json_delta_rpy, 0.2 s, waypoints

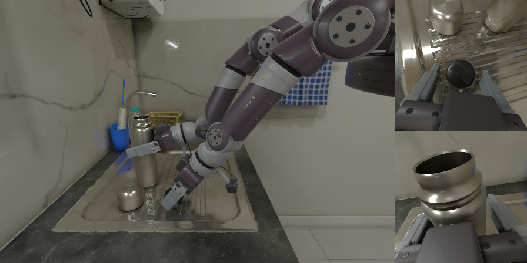R 737 -166 125, 97 4 -24, 4 -100 0, 94. L 603 -44 32, 55 -24 -80, -40 -92 0, 75. Camera 521 457 364, 4 -95 -30, -100 -3 -3

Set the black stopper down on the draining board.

{"right": {"position": {"x": -9.3, "y": -0.5, "z": 3.4}, "rotation": {"roll": 0.0, "pitch": -0.1, "yaw": 0.0}}, "left": {"position": {"x": -4.7, "y": 2.4, "z": 8.3}, "rotation": {"roll": 0.0, "pitch": -0.1, "yaw": 0.0}}}
